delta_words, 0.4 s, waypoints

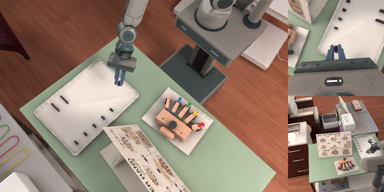R -43 971 490, -13 84 -52, -97 0 25, 12. Base. Camera 1904, 6 91 40, 100 -7 0

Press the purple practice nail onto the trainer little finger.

R right 151 up 6 near 22 tipaway 0 close 5 B500500500
